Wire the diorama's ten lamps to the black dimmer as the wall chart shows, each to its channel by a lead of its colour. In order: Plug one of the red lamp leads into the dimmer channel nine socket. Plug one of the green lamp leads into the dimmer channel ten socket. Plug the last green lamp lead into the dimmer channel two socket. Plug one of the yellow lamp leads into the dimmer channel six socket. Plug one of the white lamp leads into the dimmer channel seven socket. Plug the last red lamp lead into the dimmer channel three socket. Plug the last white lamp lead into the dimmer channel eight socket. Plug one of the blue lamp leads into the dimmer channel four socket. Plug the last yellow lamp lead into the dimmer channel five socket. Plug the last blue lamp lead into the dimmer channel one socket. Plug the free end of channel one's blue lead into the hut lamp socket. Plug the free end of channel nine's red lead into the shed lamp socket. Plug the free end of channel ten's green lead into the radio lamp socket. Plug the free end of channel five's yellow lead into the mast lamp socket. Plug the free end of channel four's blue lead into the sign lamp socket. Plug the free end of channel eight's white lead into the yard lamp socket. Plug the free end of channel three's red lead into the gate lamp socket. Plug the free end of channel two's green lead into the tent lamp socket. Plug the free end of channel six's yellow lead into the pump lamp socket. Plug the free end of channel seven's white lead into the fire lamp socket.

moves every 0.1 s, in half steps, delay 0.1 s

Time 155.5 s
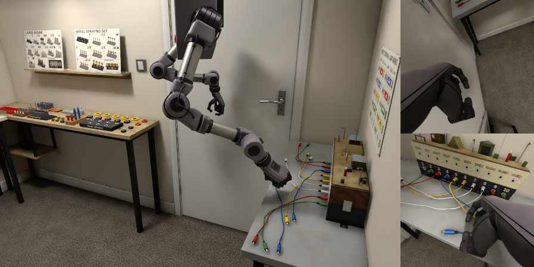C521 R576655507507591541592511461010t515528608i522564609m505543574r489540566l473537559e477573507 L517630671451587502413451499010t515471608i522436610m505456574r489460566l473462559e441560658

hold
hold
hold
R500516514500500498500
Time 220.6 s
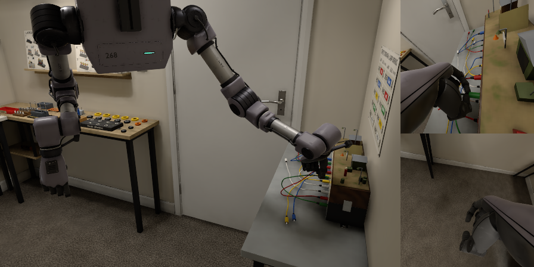C521 R383630461477587543536549421010t515529608i522564610m505543574r489540566l473538559e364560535 L611640490518598491513489401000t513462608i521448610m505455564r488457557l472460552e541572515

Lt503493497
Lt503492496i499509494
Li499510493r500500499
L508498495t503491496m500500499l500500499
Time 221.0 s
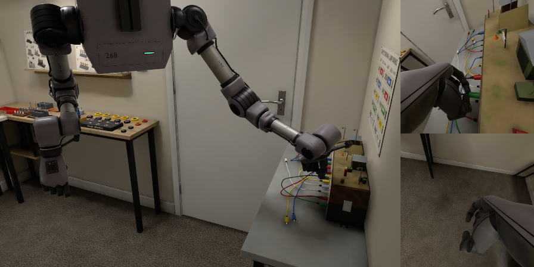C521 R383630461477587543536549421010t515529608i522564610m505543574r489540566l473538559e364560535 L611640489518598491513489401000t513462608i521448610m505455564r488457557l472460552e541572515

L514498492i499511493
L514496490
L515494489
L515492489
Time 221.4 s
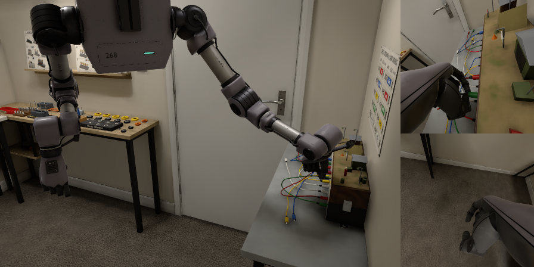C521 R383630462477587543536549421010t515529608i522564610m505543574r489540566l473538559e364560535 L612641489518598491513489401000t512460608i521447611m505455563r488457556l472460551e542571513

L517492489
L517492489
hold
L512492492
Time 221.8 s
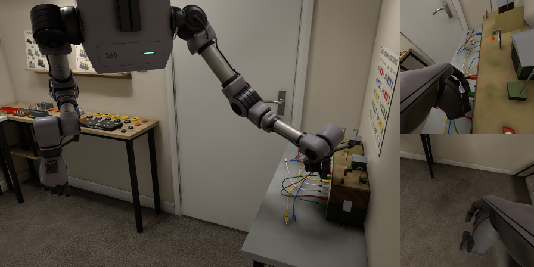C521 R383630462477587543536549421010t515529608i522564610m505543574r489540566l473538559e364560535 L613640488518598491513489401000t512460607i521447611m505455563r488457556l472460551e542571512

L512490492
hold
hold
hold
L505496498t503495497i499509494
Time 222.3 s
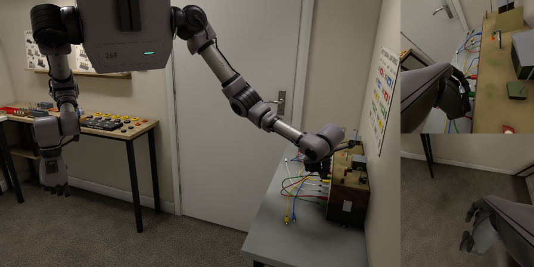C521 R383630462477587543536549421010t515529608i522564610m505543574r489540566l473538559e364560535 L613640488518598491513489401000t512460608i521447611m505455563r488457556l472460551e542571512

L497500501500500500500t501498499i500503498
L497500503t500501500i500499500
L495498502
L486480508500502500500i500499500
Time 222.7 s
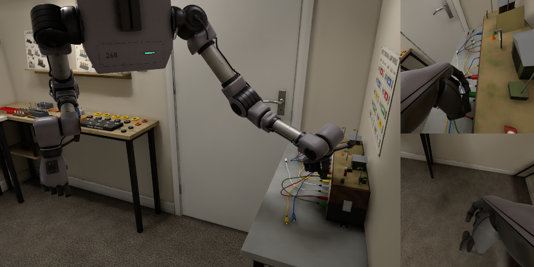C521 R383630461477587543536549420010t515529608i522564610m505543574r489540566l473538559e364560535 L612640489518598491513489401000t512461608i521446611m505455563r488457556l472460551e542571513

L469462514500508500500t500501500i500499500
L441460520500526500500t500503500i500496500m500501502r500501502l500501502
L416470519498544499500t502507500i501493499m500501506r500501505l500501504
L419484499497554497500t502510501i501491499m500502507r500501505l501502505
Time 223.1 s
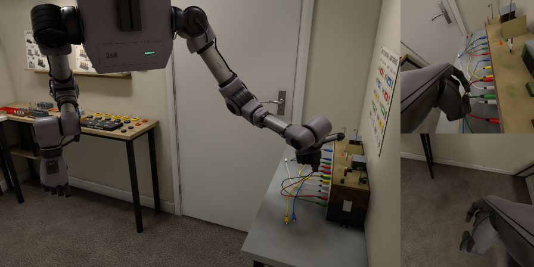C521 R383630461477587543536549421010t515529608i522564610m505543574r489540566l473538559e364560535 L601632492517598488495488401001t513465608i522442611m505456566r488458559l473461553e536575532

L436492472494560493500t502507500m500500506r500501506l500501505
L454498451492562493500t501503500m500500505r500501505l500501504
L458500446493562491500
L461502445491562490500t501500500m500500502
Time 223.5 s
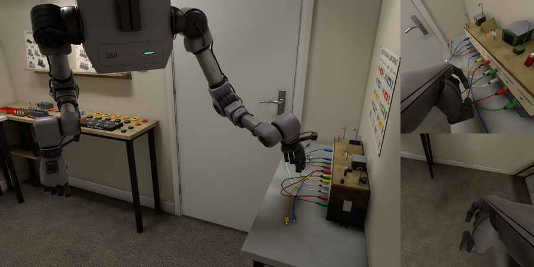C521 R383630461477587543536549421010t515529608i522564610m505543574r489540566l473538559e364560535 L590631485515596478457486411010t515471608i522436610m505457573r489460565l473462558e526579539

L464502443491562490500i500500499l500500501
L464502443491562490500
L464502443491562490500
L463502445491562490500
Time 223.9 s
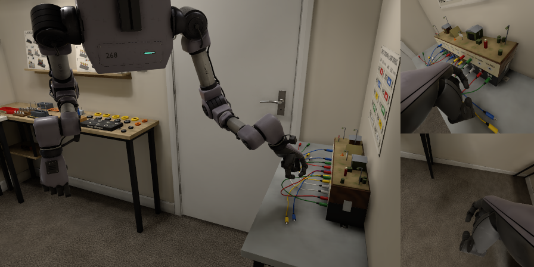C521 R383630461477587543536549421010t515529608i522564610m505543574r489540566l473538559e364560535 L582631472508594467421486441010t516471608i522436609m505457574r489460565l473462559e515582542

L466510444490560492500
L470536450492554493500
L472566460494546493500
L485590488495526496500
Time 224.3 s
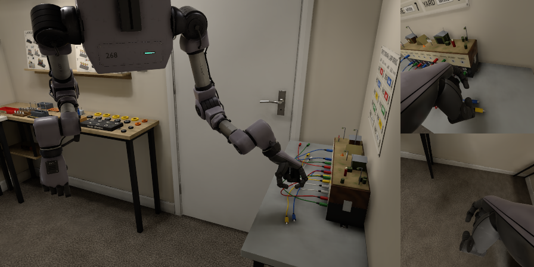C521 R383630461477587543536549421010t515529608i522564610m505543574r489540566l473538559e364560535 L574639460498592461402490483010t516471608i522436609m505457574r489460565l473462560e506584543

L499598515
L507576539
L508546548
L508516535
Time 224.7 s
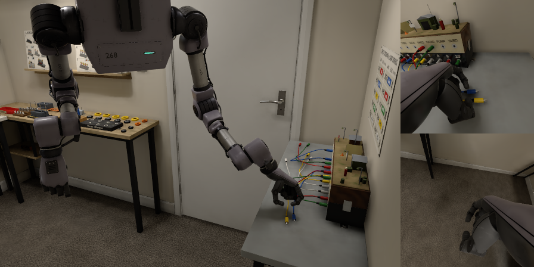C521 R383630461477587543536549420010t515529608i522564610m505543574r489540566l473538559e364560535 L574654464497591460401491487010t516471608i522436609m505457574r489460565l473462560e505584543

hold
hold
hold
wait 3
L499526502500508500500
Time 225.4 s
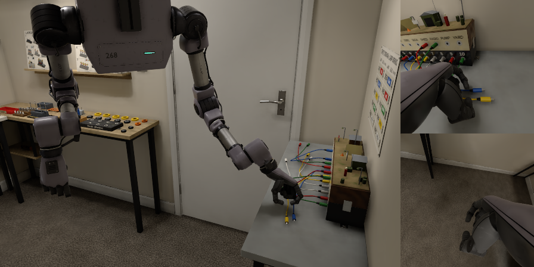C521 R383630461477587543536549421010t515529608i522564610m505543574r489540566l473538559e364560535 L575655467497591459401490487010t516471608i522436609m505457574r489460565l473462560e506583546

L501548503499512502500
L501548503499510502500
L500536500500506500500
L497522492
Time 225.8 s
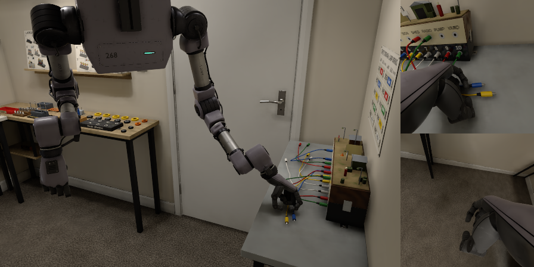C521 R383630461477587543536549420010t515529608i522564610m505543574r489540566l473538559e364560535 L575663467493591460401490493010t516471608i522436609m505457574r489460565l473462560e507584543

L495508485
L496502481
L494504481i500500501
L494504481
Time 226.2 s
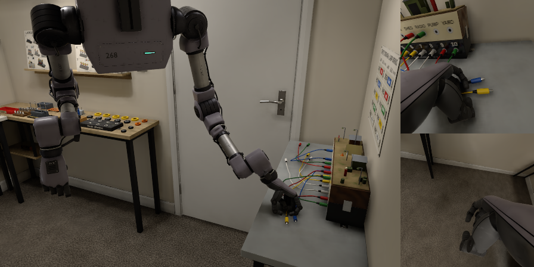C521 R383630461477587543536549420010t515529608i522564610m505543574r489540566l473538559e364560535 L574665465493591460401490494010t516471608i522436609m505457574r489460565l473462560e506584540

L493506480
hold
hold
L497506497i500500502
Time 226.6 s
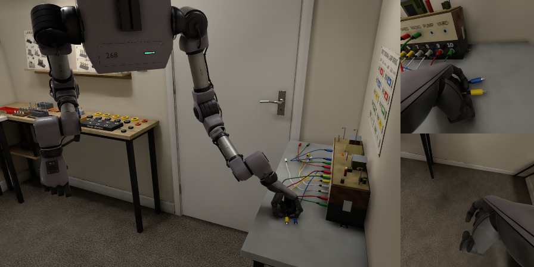C521 R383630461477587543536549421010t515529608i522564610m505543574r489540566l473538559e364560535 L574665462494591460401490493010t516471608i522436609m505457574r489460565l473462560e506585538

hold
Lt500499500i500501501
L494508498t500495501i500504501
L494510498t500495500
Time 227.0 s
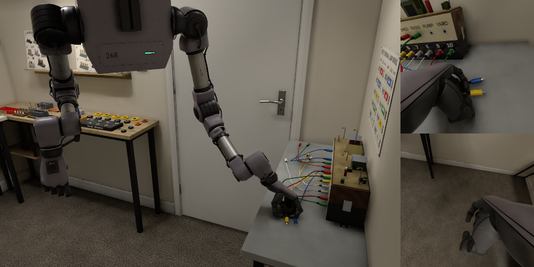C521 R383630461477587543536549421010t515529608i522564610m505543574r489540566l473538559e364560535 L574665462494591460401491493009t516471608i522437609m505457574r489460565l473462560e506585537

Li500504500
Lt500498500i500505500
Lt500498500
hold
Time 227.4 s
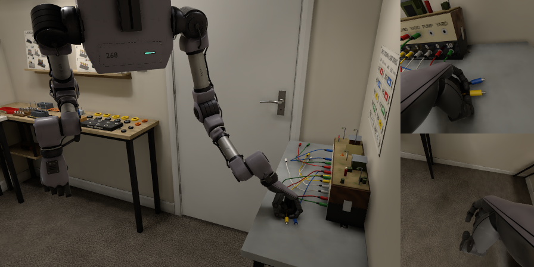C521 R383630461477587543536549421010t515529608i522564610m505543574r489540566l473538559e364560535 L574665461494591459401491494002t516466608i522441609m505457574r489460565l473462560e506585537

Lt499497501i499504501
hold
Lt499497500i499505500
Lt500497500i500505499
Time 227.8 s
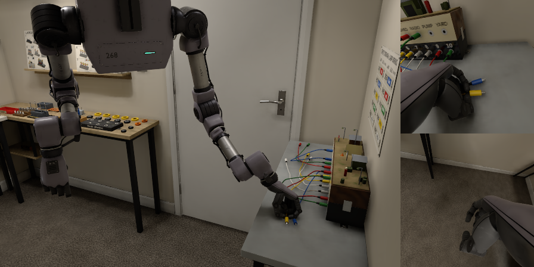C521 R383630461477587543536549421010t515529608i522564610m505543574r489540566l473538559e364560535 L574665461494591459401491494000t516464608i522443610m505457574r489460565l473462560e506585537

Li500505499
Lt500501500i500501499
Lt500497498i499505497m500500499r500500499l500500499
L492508503t501493497i500508496m500500497r500500497l500500497
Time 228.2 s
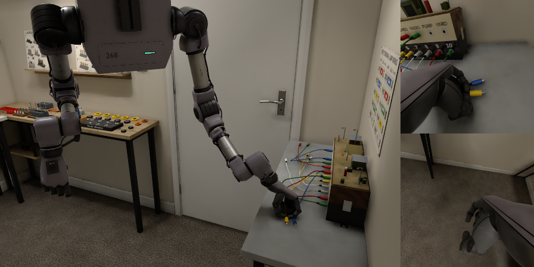C521 R383630461477587543536549420010t515529608i522564610m505543574r489540566l473538559e364560535 L574665461494591459401490494000t516463607i522445609m505457574r489460565l473462560e506585537

L483492517501492503500t501492497i499509496
L470476534501482503500m500500497r500500497l500500497
L451466563500466500500t501492497i499508495m500500497r500500497l500500498
L435462593500450500500m500500497l500500498
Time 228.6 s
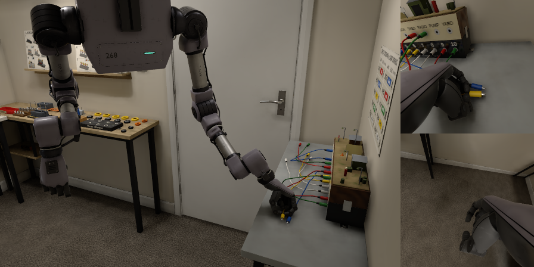C521 R383630461477587543536549421010t515529608i522564610m505543574r489540566l473538559e364560535 L570662466497591459402490485000t515462607i521447609m505457570r489459562l473462556e500584544

L426468615500440500500i499508495m500500497r500500497l500500498
L441470621500440500500
L479458623503444503500m500500497r500499497l500499498
L523444614504450506500
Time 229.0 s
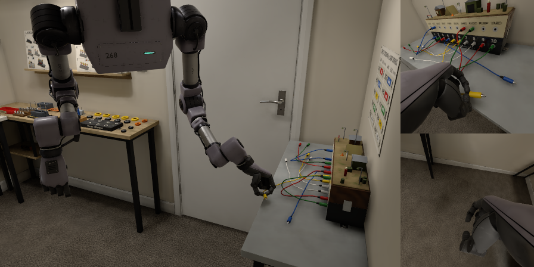C521 R383630461477587543536549421010t515529608i522564610m505543574r489540566l473538559e364560535 L558655487512591461414489450000t514461607i521447609m505457567r488459559l473462554e488580557

L561430598505458508500
L581428586507464511500m500499498r500499499l500499499
L597432584508466514500
L600446585508466514500
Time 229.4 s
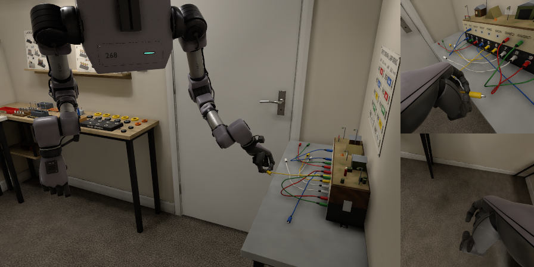C521 R383630461478587543536549421010t515529608i522564610m505543574r489540566l473538559e364560535 L570640512518593469438486423000t514461607i521447609m505456564r488458556l472461552e513566577

L605462589508466514500m500499499r500499499l500499499
L609478590510464514500
L609490590510464514500
L608496588508462514500
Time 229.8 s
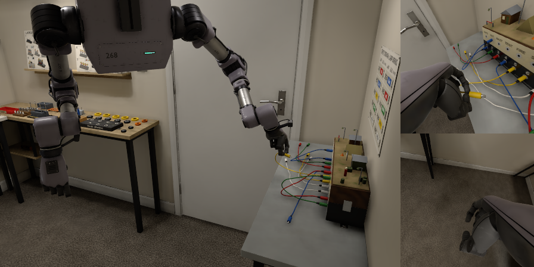C521 R383630461478587543536549421010t515529608i522564610m505543574r489540566l473538559e364560535 L590634529516596477458486410000t514461607i521447609m505455563r488457555l472460551e542543580

L613502581508458512500
L604506563507458509500
L573516532503462508500
L546522502501468503500
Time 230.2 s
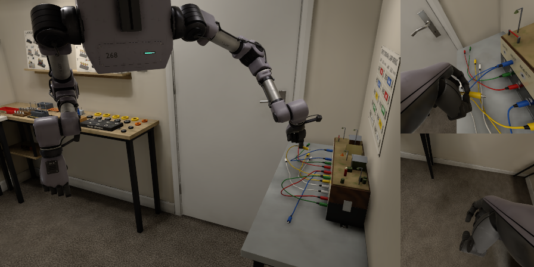C521 R383630461477587543536549420010t515529608i522564610m505543574r489540566l473538559e364560535 L615635547513598487491488401000t514461607i521448609m505455563r488457555l472460551e554539569

L517520489502480501500
hold
Lt503494497i500507496
Lt502496499i499505498
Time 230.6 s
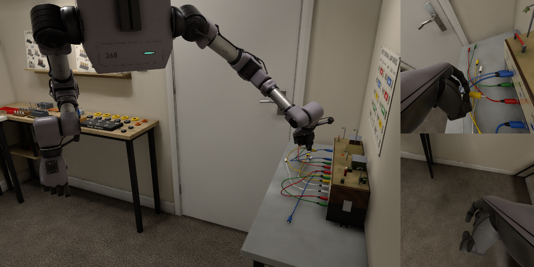C521 R383630461477587543536549420010t515529608i522564610m505543574r489540566l473538559e364560535 L619638546513599489504488401000t514461607i521448609m505455563r488457555l472460551e552547564

Lt502497499i500504498r500500501
Lm500501501
Lr500501501l500500501
Lr500501501
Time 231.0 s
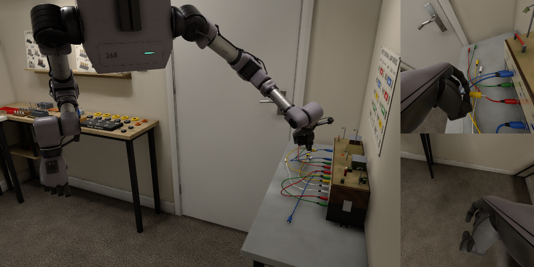C521 R383630461477587543536549420010t515529608i522564610m505543574r489540566l473538559e364560535 L619638546513599489503489401000t514462608i521447609m505455563r488457556l472460551e552547564

hold
hold
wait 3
L519506490497494492500
L539510481495488485500
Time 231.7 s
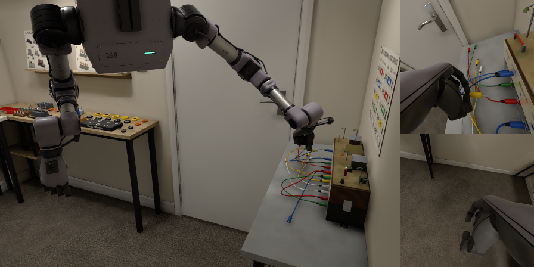C521 R383630461477587543536549421010t515529608i522564610m505543574r489540566l473538559e364560535 L619638546514598489504488401000t514462608i521447609m505456563r488458557l472460552e552547564

L547512477496490488500t502496498i500505497m500500501
L545512478t502495498i500506497
L534508483t502494497m500499500r500499499l500500499
L524502488t502493497i499507496m500499499
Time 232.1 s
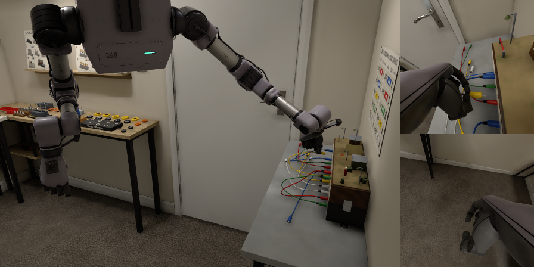C521 R383630461477587543536549420010t515529608i522564610m505543574r489540566l473538559e364560535 L629640541521597487509485401000t514462608i521448610m505456564r488458557l472460552e552556554

L517498494
L513500494500500500500t502496499i500504498
L508500495
L508500495t502496498m500501501r500501501l500500501
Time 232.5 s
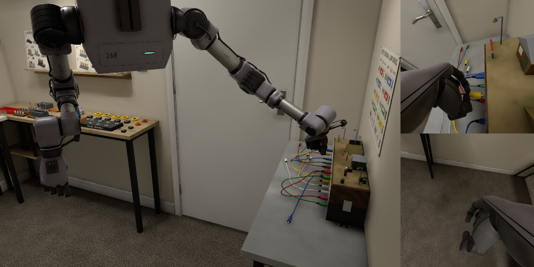C521 R383630461477587543536549420010t515529608i522564610m505543574r489540566l473538559e364560535 L633640540521597487509485401000t514462608i521448610m505455563r488457556l472460551e553558547

L510498495t502495498i500505497
L511496493
L508496495t502494497i500506496m500500499
Lt502494497i499508496r500499499l500500499
